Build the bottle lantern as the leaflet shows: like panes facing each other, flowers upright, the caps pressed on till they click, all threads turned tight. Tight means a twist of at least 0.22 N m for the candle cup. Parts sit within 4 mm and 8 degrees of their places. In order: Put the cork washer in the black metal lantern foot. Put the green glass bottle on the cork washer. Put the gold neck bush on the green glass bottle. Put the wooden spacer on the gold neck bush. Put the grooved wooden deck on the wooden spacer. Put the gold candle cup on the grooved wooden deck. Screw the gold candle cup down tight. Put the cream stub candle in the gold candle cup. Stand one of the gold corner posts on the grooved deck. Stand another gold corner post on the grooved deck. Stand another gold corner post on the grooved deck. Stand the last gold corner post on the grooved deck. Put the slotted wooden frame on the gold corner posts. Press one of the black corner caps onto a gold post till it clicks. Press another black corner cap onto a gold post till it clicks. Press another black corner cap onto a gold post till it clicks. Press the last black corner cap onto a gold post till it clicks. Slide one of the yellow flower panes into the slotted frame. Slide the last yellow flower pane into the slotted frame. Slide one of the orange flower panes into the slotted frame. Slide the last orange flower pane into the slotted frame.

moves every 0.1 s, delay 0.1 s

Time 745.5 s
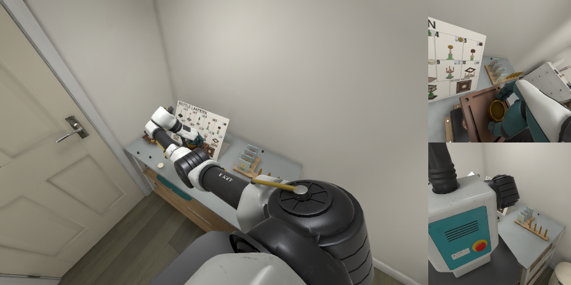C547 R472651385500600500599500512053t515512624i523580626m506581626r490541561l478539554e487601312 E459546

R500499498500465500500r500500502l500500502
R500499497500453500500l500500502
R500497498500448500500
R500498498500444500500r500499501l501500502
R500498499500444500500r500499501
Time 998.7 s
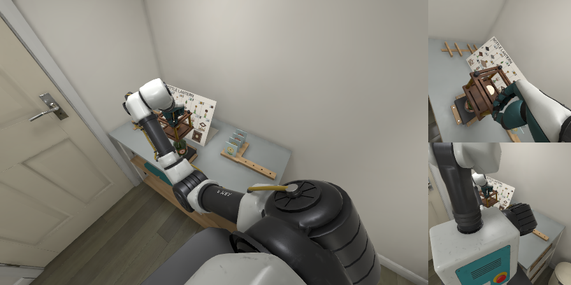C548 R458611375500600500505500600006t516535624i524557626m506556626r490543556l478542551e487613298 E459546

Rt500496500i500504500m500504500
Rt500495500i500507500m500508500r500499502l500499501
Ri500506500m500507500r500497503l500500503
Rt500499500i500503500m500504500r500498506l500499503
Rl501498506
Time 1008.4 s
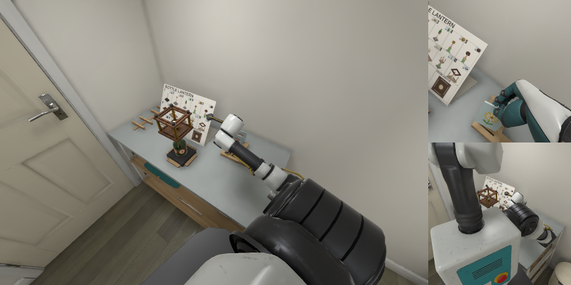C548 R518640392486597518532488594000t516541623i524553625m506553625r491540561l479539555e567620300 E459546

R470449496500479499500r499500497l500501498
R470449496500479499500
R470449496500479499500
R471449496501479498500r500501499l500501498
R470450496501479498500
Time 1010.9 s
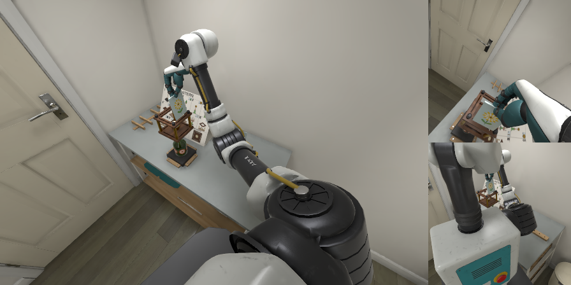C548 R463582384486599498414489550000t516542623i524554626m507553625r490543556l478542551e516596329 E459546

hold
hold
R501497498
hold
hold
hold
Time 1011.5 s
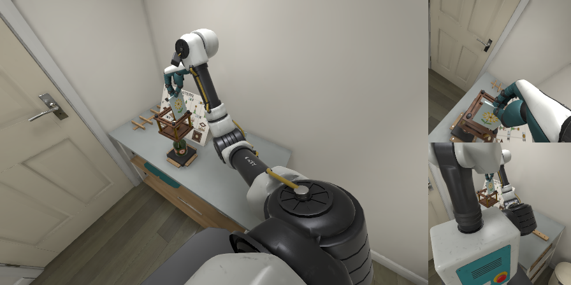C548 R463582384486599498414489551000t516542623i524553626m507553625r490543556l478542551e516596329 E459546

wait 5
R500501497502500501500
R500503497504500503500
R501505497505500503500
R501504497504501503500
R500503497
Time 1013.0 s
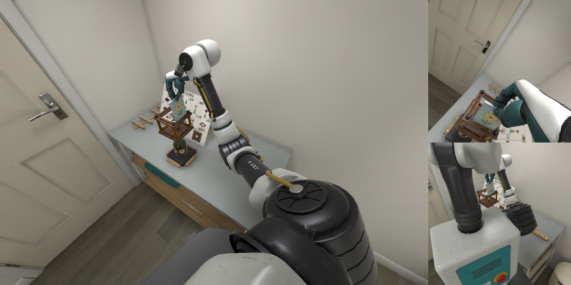C548 R463586384482598504415483550000t516542623i524553625m507553625r490543556l478542551e521601327 E459546

R500502498
R500502498
hold
hold
R499498498
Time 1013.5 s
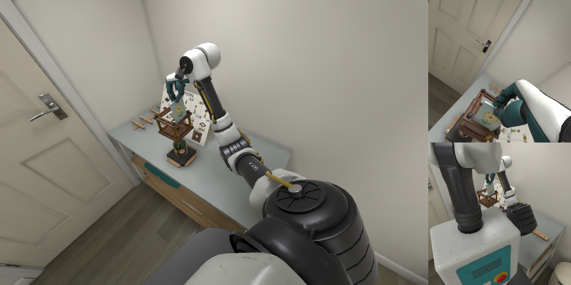C548 R463588384482598504415483550000t516542623i524553625m507553625r490543556l478542551e522603326 E459546

hold
hold
R500499498
R500499497
R500501497
R500502498
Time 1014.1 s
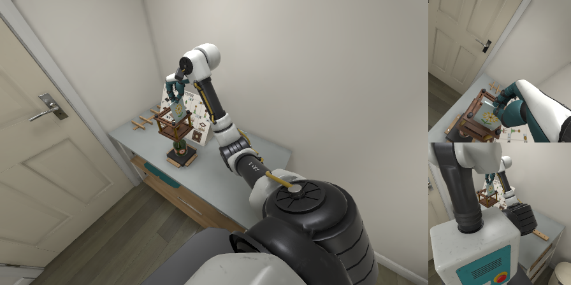C548 R463588384482598504415483550000t516542623i524553625m507553625r490543556l478542551e522603326 E459546

R502504502497500502500
R504505506494500504500
R506506508493500505500
R505507506493500505500
R503505503t506542471m497475482
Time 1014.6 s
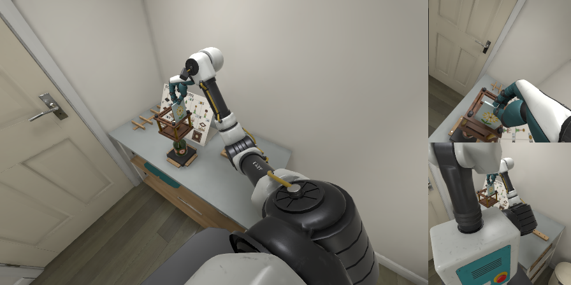C548 R464591386478597497416482551000t516542623i524553625m507553625r490543556l478542551e526603327 E459546

R501503500
R499500498
hold
hold
hold
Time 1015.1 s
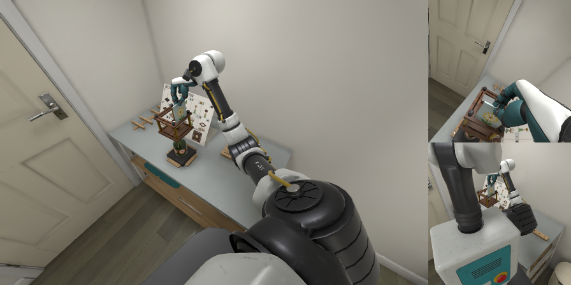C548 R465593387476597494416482552000t516541623i524553625m506553625r490543556l478542551e529603327 E459546

R500511498
R500525498
R500535498
R500533499
R500522499
R500511498
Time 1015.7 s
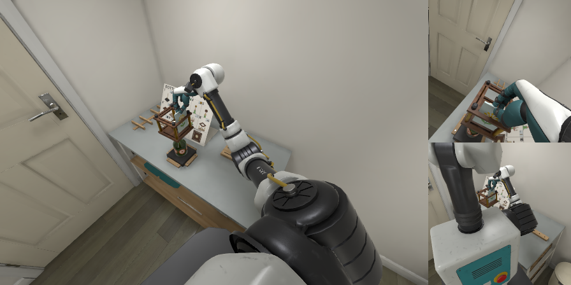C548 R465604387476597494416482552000t516541623i524553625m506553625r490543556l478542551e532608323 E459546

hold
hold
hold
R499499499500501500500t507542472
R499500499
R500501499
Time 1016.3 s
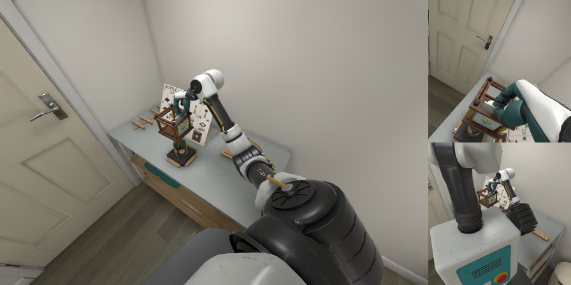C548 R465608387476597494416482552000t516541623i524553625m506553625r490543556l478542551e533610322 E459546

R500501499
R500501498
R500502498
hold
hold
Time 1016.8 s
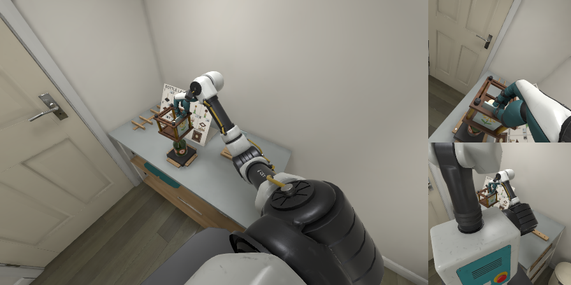C548 R465609387476597494417482553000t516541623i524553625m506553625r490543556l478542551e533610321 E459546

hold
R500500498
R500502498
R500502499
hold
hold
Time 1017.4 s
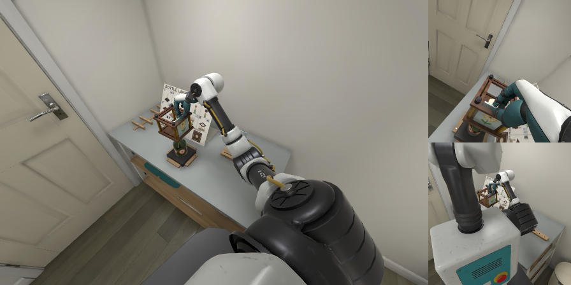C548 R465611387476597494417482553000t516541623i524553625m506553625r490543556l478542551e533611321 E459546

R499498498
hold
Rt503523489i496485493m499486492
Rt501500500i500499500m500499500
Rt500498500i500502500m502502500
Rt500497500i500504500m504504500
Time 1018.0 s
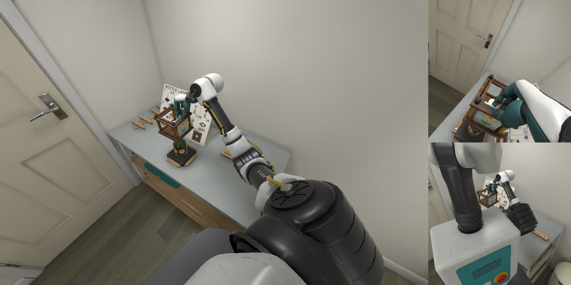C548 R465611387476597494417482552000t516539624i525554626m504554625r490543556l478542551e533611321 E459546

Rt499493500i501508499m501508499r500499502l500499501
Rt499492500i499509499m501508499r500496503l501498505
Rt499495501i499505500m500505500r500499505l500499503
Rt499496501r500499503l501499505
R501496499r500501505l501499504
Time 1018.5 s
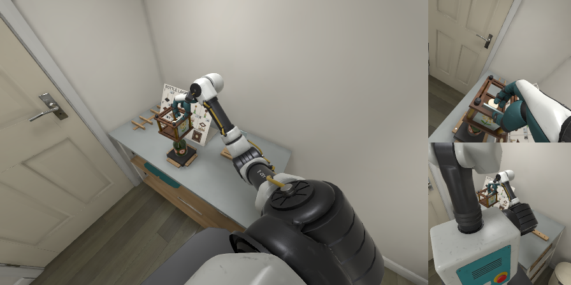C548 R465611387476597494417482552015t515533624i524563625m506563625r490541560l478540555e533611321 E459546

R501490499t500496501
R500485499r500501503l500500502
R500481499t500500501r500500502l500500501
R500484499t500501500
R500488499t500502500
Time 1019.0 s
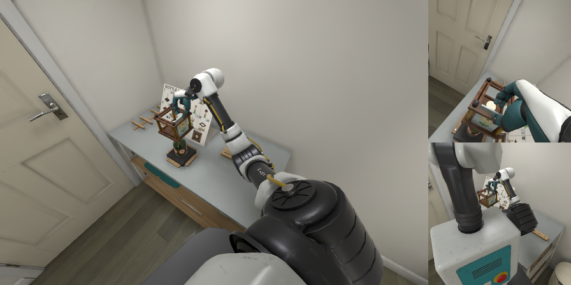C548 R465606387476597494417482553018t515530625i524563625m506563625r490541565l479539559e532609322 E459546

Rr500499501
R499496499
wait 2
R500498498
R501497498500501500500t500499500i500501500m500501501
R508493499500505500500
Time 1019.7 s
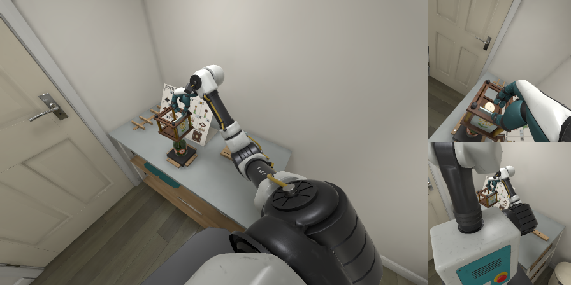C548 R465604387476597494417482553016t515531625i524563625m506563625r490540566l479539559e532608323 E459546

R517489501500510500500
R526490503499515501500
R531496504499519501500
R533504505499521500500
R532510504499521500500
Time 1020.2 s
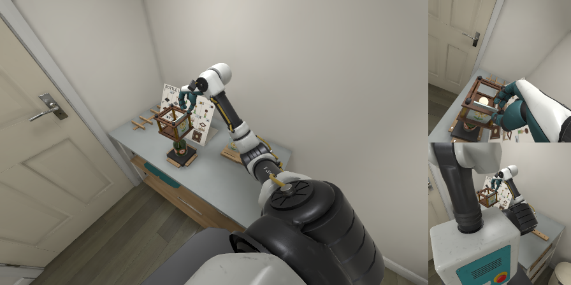C548 R473602389474597498428482567018t515530625i524563625m506564626r490540566l479539559e542608323 E459546

R531515504499520500500
R531519504499520500500
R531522504499520500500
R531525504499521500500
R531527504499521500500
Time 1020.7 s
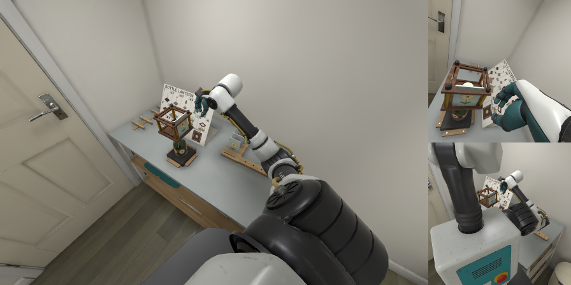C548 R489610392474597505454484588018t515530625i524564625m506564626r490540566l479539559e559609317 E459546

R531527505499521500500
R530529505499520500500
R530530505499520500500
R530531504498520500500
R530530504498521499500
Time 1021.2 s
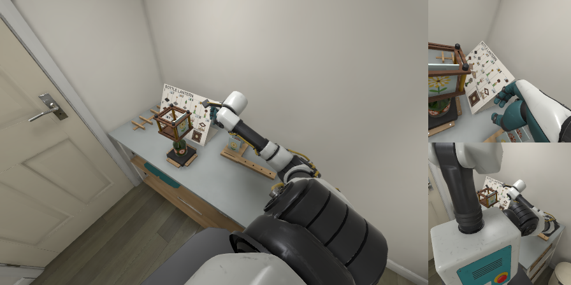C548 R503624395477597511487485598018t515530625i524564625m506564626r490540566l479539559e571609310 E459546

R530530504499521499500
R530531505499521499500
R530531505499521500500
R530531505499521500500
R531532505499520500500
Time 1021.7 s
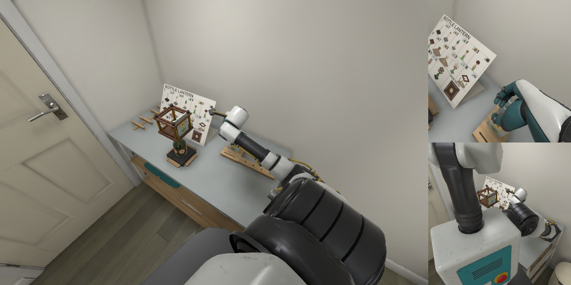C548 R519639398482597516521488597018t515530625i524564625m506564626r490540566l479539559e572614304 E459546

R531531505499520500500
R527528504499518500500
R523523504499515500500
R514514502500509499500
R507505501500504499500
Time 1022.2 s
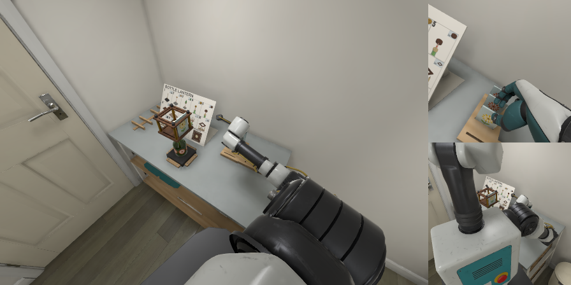C548 R532654401487597519550490586018t515530625i524564625m506564626r490540566l479539559e569618301 E459546

hold
hold
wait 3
R498499500
hold
hold
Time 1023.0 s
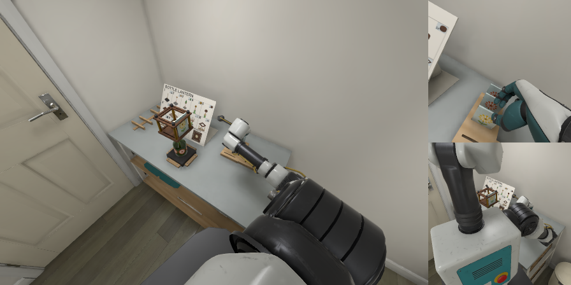C548 R534656402488597519552490585018t515530625i524564625m506564626r490540566l479539559e568618301 E459546

hold
R499506500
R498514501
R497520502
R497518503
